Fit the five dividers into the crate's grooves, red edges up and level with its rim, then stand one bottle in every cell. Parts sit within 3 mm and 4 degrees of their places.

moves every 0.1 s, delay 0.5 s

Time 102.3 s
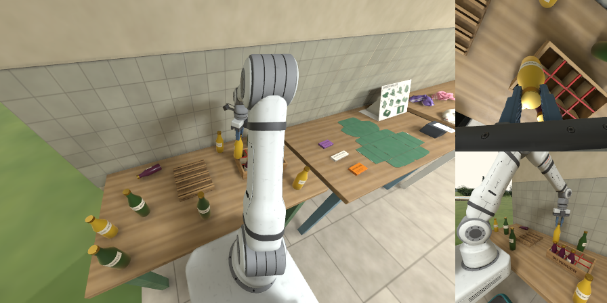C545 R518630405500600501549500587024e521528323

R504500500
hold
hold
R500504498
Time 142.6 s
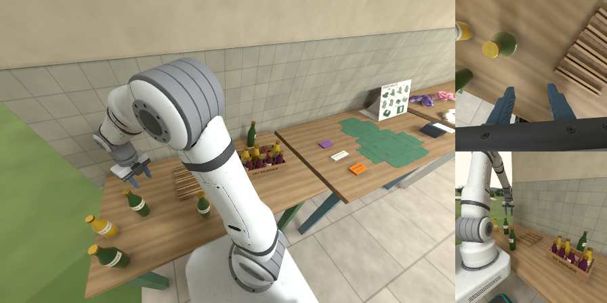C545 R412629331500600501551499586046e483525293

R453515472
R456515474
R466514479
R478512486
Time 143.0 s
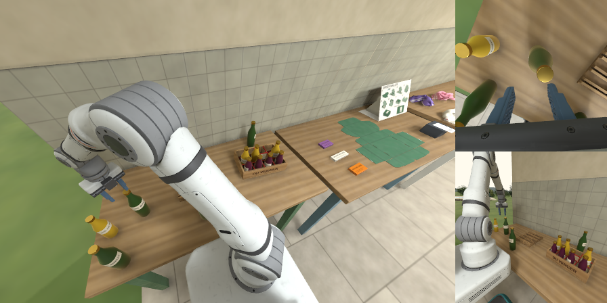C545 R392633319500600501551500586046e469532291

R490506494
R496502498
hold
hold
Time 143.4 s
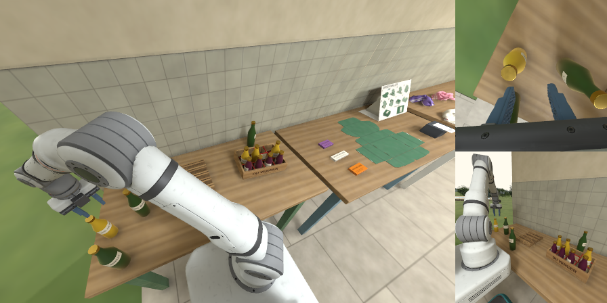C545 R372639307500600500551500586046e454542288

R500505499
R500511499
R500519499
R500522500
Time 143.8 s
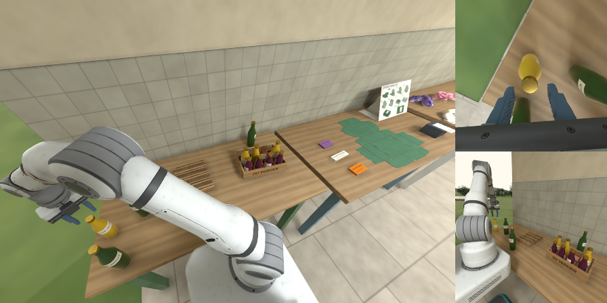C545 R366643303500600500551500586046e450547286

R501520500
R501515500
R501508500
R500503500
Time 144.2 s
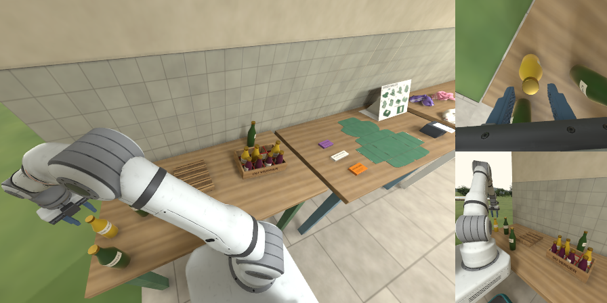C545 R366645303499600500551500586046e449547286

hold
R500499500500500500460
R500499500500500500460
R500499500500500500460
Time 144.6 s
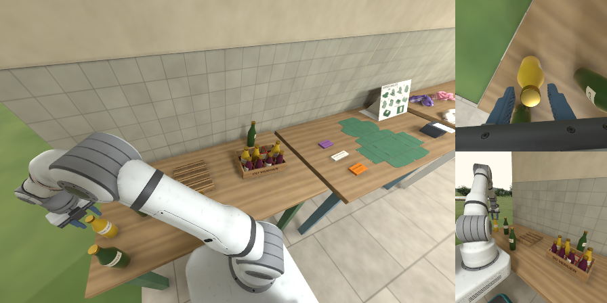C545 R366653303499600500551500586046e446550287

R500500500500500500461
hold
R500500500
hold
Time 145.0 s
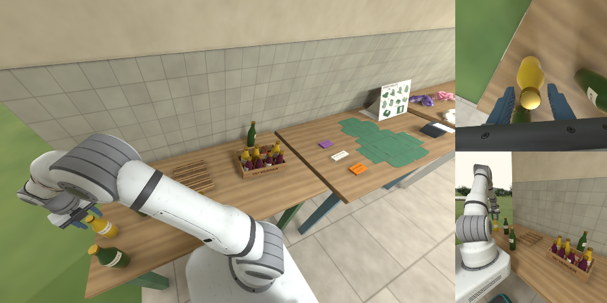C545 R366654303499600500551500586044e446551287

hold
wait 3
R500501500
hold
hold
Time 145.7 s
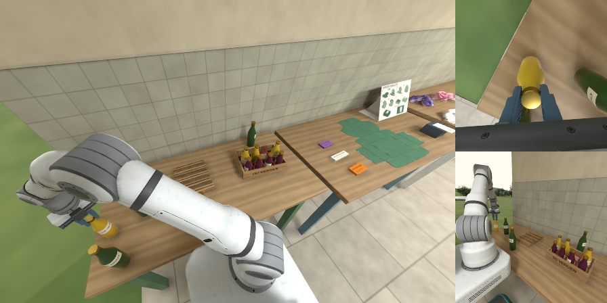C545 R366653303499600500551500586024e446551287

R500491500
R502480501
R507463502
R514451503
R522447505
R530451508
R537456511
R541460512
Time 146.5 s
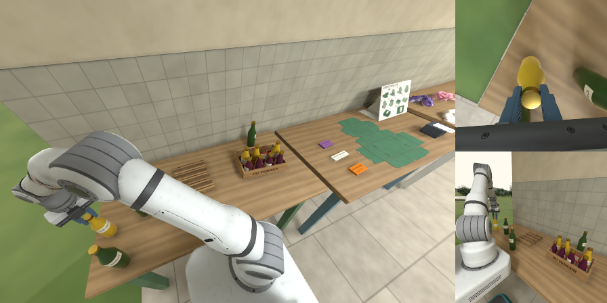C545 R367650303500600500551500586024e448549287

R544464514
R546468516
R548471518
R549475519
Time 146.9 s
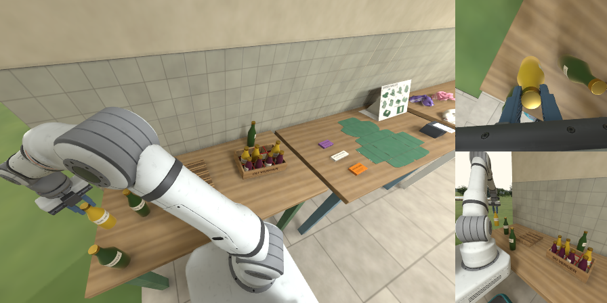C545 R375631305499600500551500586024e459538286

R550478520
R550480521
R550482523
R551484524
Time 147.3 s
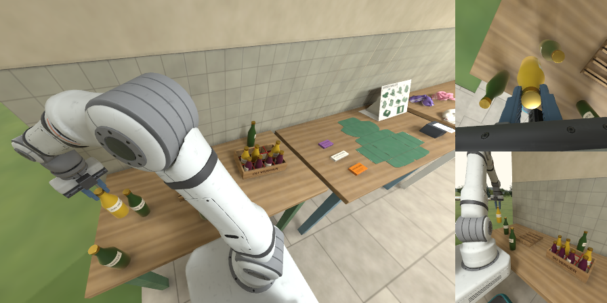C545 R395615312499600500551500586024e476526285

R551487526
R551489527
R550491528
R550493528
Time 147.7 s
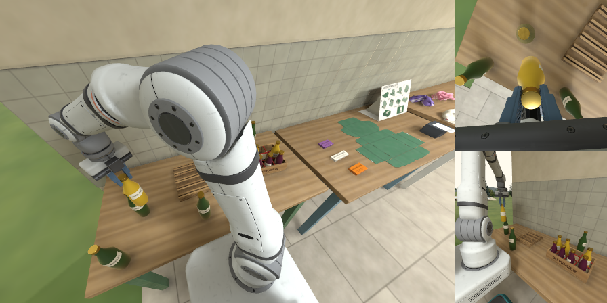C545 R415606320499600500551500586024e494519284

R550494529
R550495530
R550496531
R550497531
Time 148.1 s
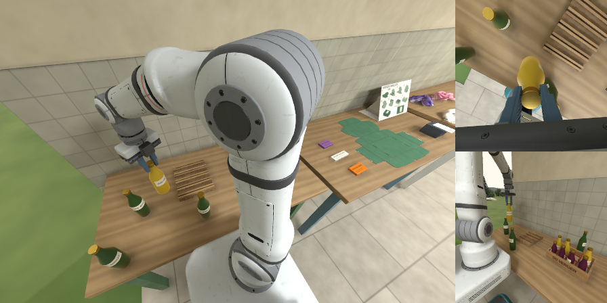C545 R436601331499600500551500586024e508516281

R549498531
R549499532
R549500533
R549500533
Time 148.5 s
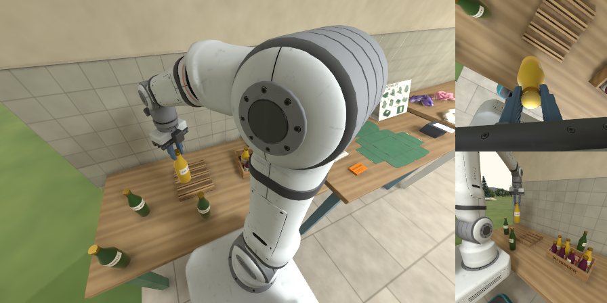C545 R457600343499600500551500586024e516514277

R549500533
R549500533
R549501533
R549501534
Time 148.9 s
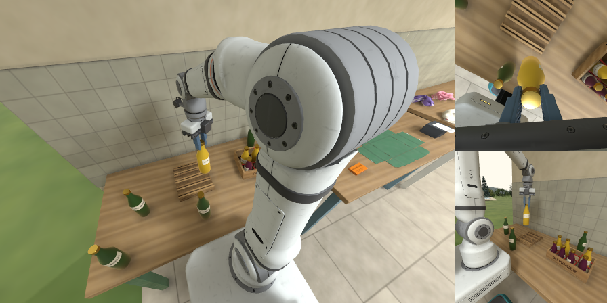C545 R477599356499600500551500586024e519514277

R548502534
R548502534
R549501534
R549500534
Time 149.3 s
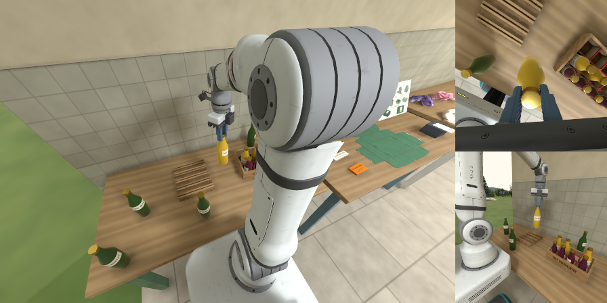C545 R494600367499600500551500586024e519515282

R549500534
R549500534
R549500534
R548503533
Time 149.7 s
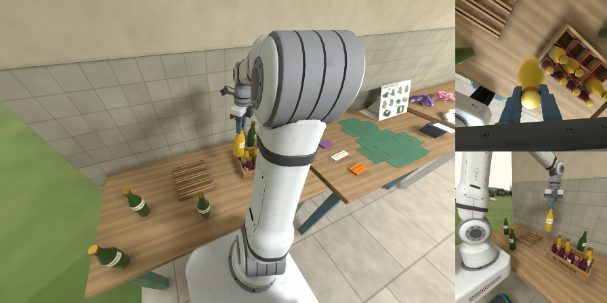C545 R517600382499600500551500586024e521516292

R544511530
R539520526
R529534519
R520546512
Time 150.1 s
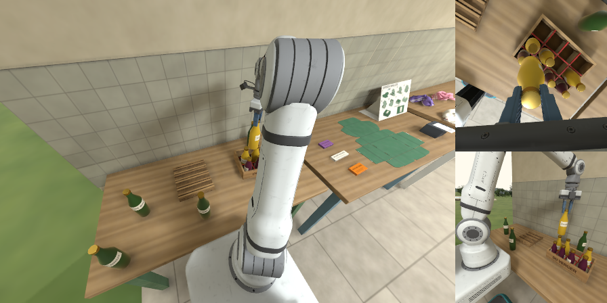C545 R536601396500600500551500586024e525520304

R510552506
R505551503
R502541501
R501529500
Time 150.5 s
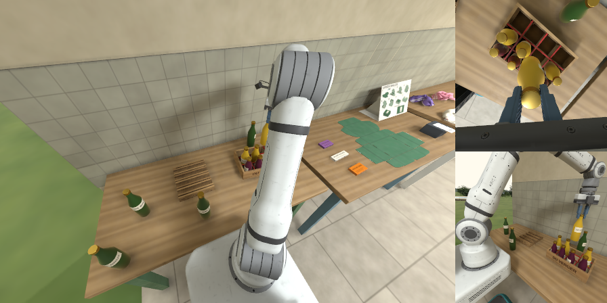C545 R554606407500600500551500586024e532526318

R500514499
hold
hold
hold
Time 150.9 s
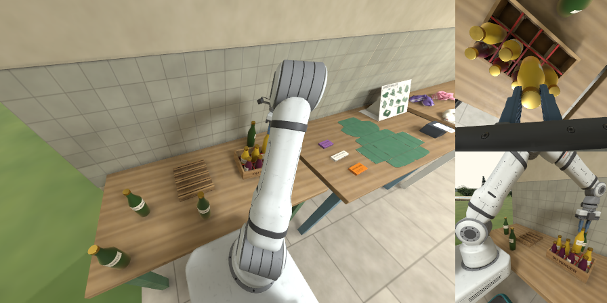C545 R558628410500600501551499586024e536532327

hold
hold
R500504499
R500509498
R500515499
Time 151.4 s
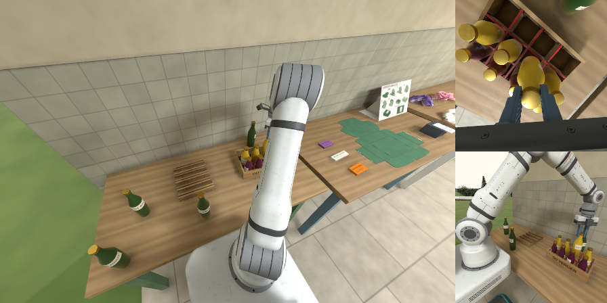C545 R558633410500600500551500586024e537534329

R500518499
R500523499
R500525500
R500525499
R500521499
R500513499
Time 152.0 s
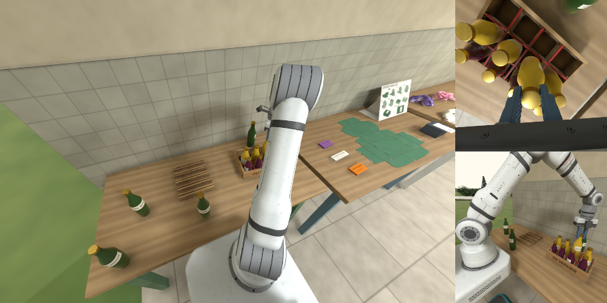C545 R558637410500600501551499586024e537535331

R500505500
R500500500
hold
hold
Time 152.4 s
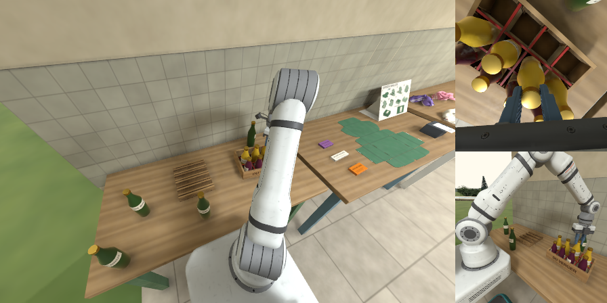C545 R558648410500600501551500586024e538538335

R500500500501500500522
hold
hold
hold
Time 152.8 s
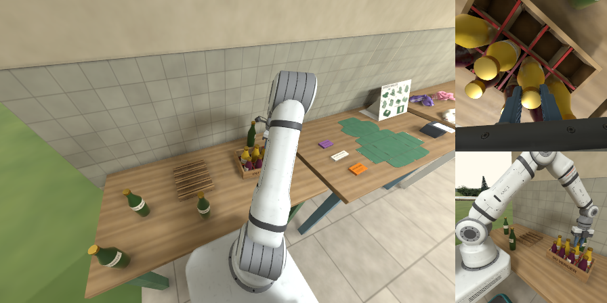C545 R558652410500600501551500586024e539540336

hold
hold
hold
hold
R500490499
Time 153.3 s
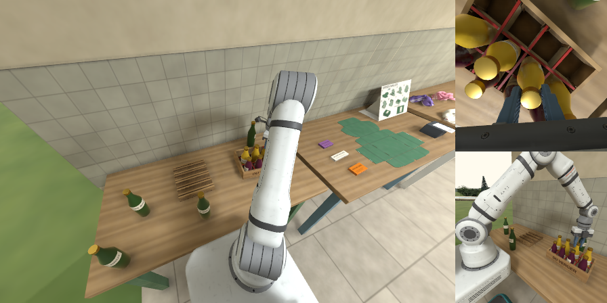C545 R558652410500600501551499586033e539540336

R499481499
R492474496
R483474492
R469477485
R458482479
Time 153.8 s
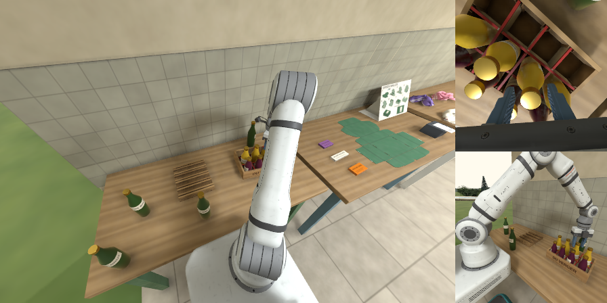C545 R558652410500600501551499586046e539540336

R451487476
R450491475499501500500
R450494475499502500500
R450496475499503501500
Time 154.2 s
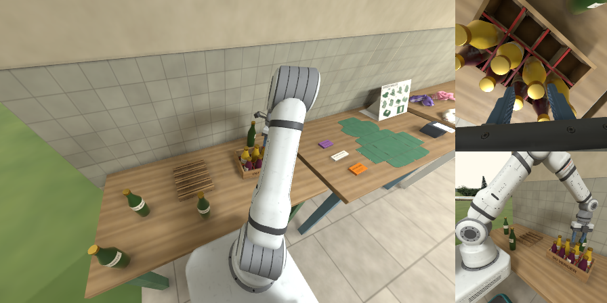C545 R555643408500600501551499586046e536535331

R450497475500503501500
R450498475500503501500
R449498474500503500500
R449497475500503500500
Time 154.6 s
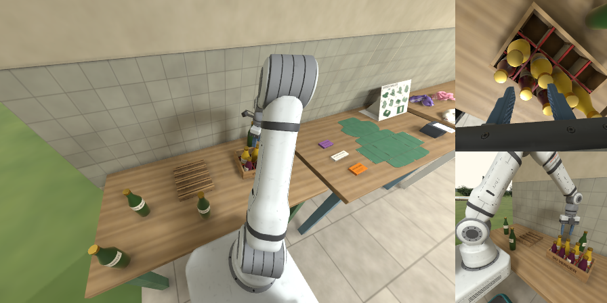C545 R536637399500600501552499586046e527527321

R450497475
R450498475499502501500
R450498475499503501500
R449499475499503501500
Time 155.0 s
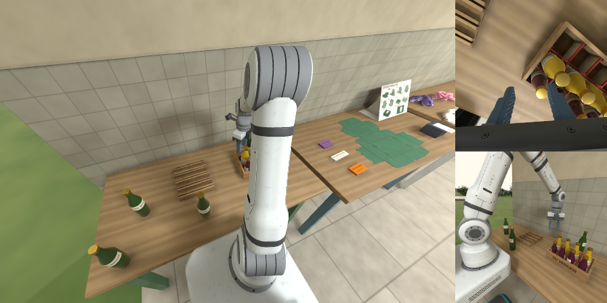C545 R515636389500600501555499583046e520523313

R449498475500503500500
R450498475500503500500
R450498475500503501500
R450499475499503501500
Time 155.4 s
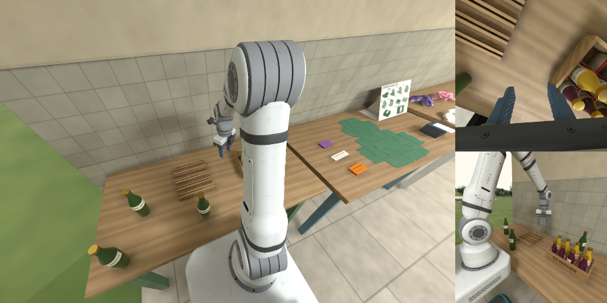C545 R494635378500600501558499581046e513521306

R449499475
R449499475499502500500
R449498476500503501500
R449498476500503501500
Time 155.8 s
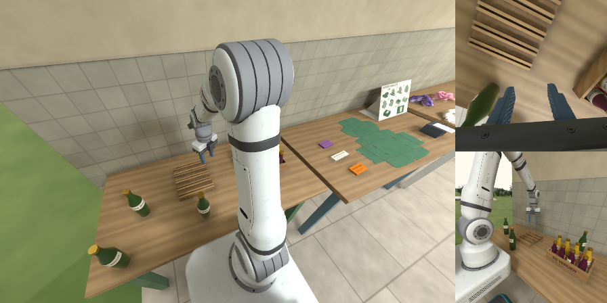C545 R473634368501600501562499578046e507520301

R449498476500503501500
R449499475499503500500
R449499475499503500500
R449499476500503501500
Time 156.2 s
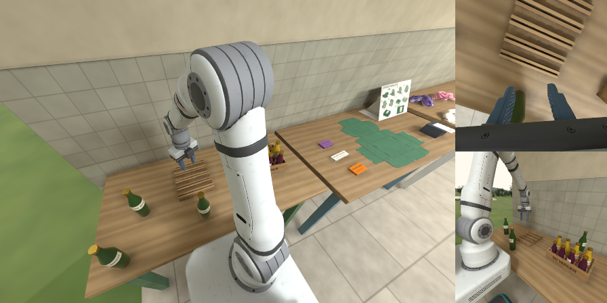C545 R455634358501600501564499577046e500520299

R449500476500502501500
R450500475500502501500
R451501476
R454502478500501501500
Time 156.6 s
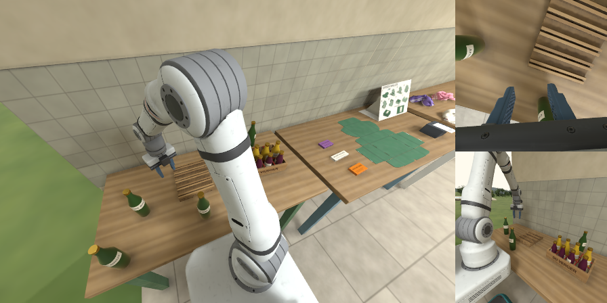C545 R431633346500600501568499573046e491523297

R465503483499501500500
R476504488
R489503494
hold
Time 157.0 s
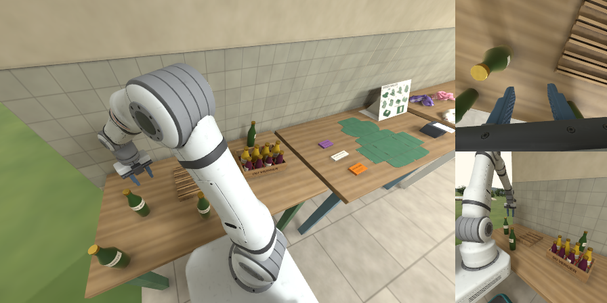C545 R410633336500600501571499571046e479527296

hold
hold
R500505500
R500511499
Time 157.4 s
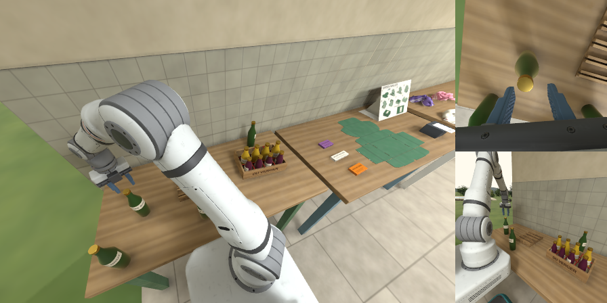C545 R395634329501600500572500570046e470532295

R500518499
R500522500
R500520500
R500515500
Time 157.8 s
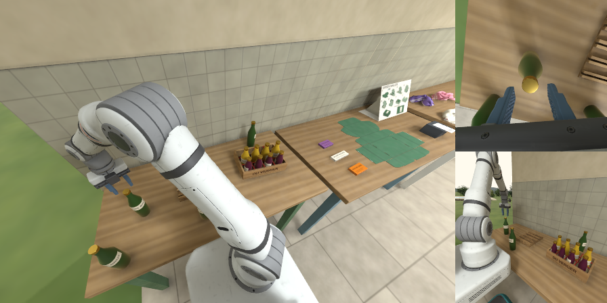C545 R394634328500600500572500570046e469532295

R500507500
hold
R500500500
R500500500500500500460
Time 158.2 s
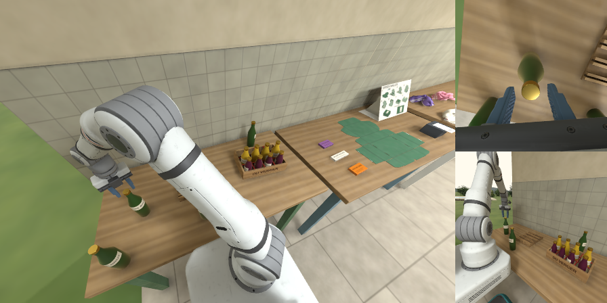C545 R394641328500600500572500570046e467534296

R500500500500500500460
R500500500500500500460
R500499500500500500460
R500499500500500500465
hold
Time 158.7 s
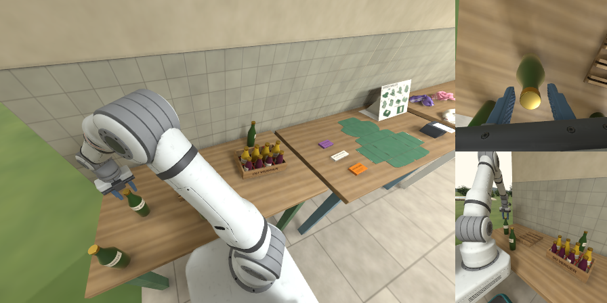C545 R394645328500600500572500570046e465536297

hold
hold
R502493501
R505487503
